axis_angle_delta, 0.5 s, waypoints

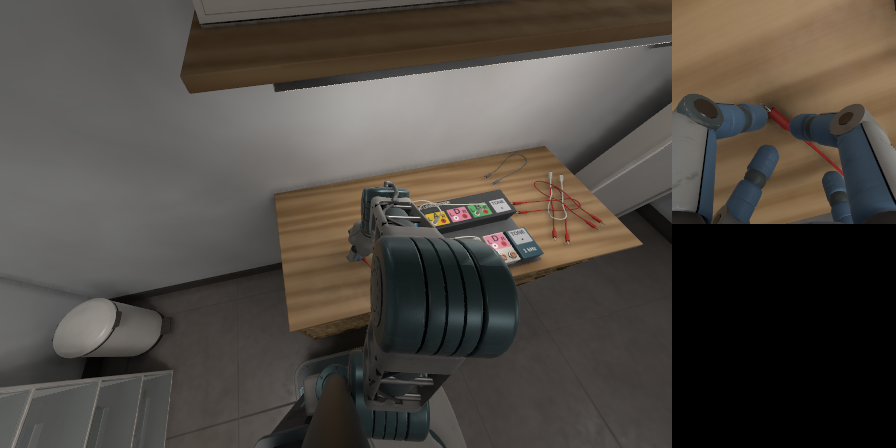R 95 473 50, -1 1 -100, 41 -91 -1, 82, tips 0 -33 157, 20 0 157, 0 68 161, -20 0 158. Base. Head 78 60. Camera -46 229 696, 10 49 -87, 98 -21 0

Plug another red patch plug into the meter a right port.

position: 0.0 0.0 -0.2; rotation: -0.71 0.14 0.69 0.4; gripper: 10.9; thumb: 0.0 0.0 0.0; index: 0.0 0.0 0.0; middle: 0.0 2.8 -0.7; ring: 0.0 0.0 0.0
base: 0.0 0.0 0.0
